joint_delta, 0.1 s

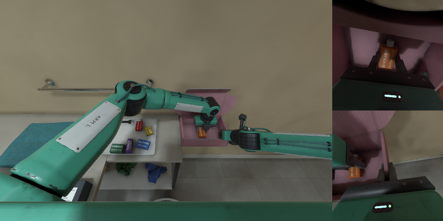R joints 85 69 -123 128 15 -54 92, 516 -332 84, 66 0 -75, 0 -100 0, 9. L joints 84 -16 -112 62 95 -68 77, 544 -214 56, -1 -1 -100, -1 -100 1, 43. Torso joints 687. Base. Head 0 47. Camera 135 -4 677, 68 0 -73, 0 -100 0

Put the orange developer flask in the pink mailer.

R500503501501500506501491 L498496499493501495498514 B500500500
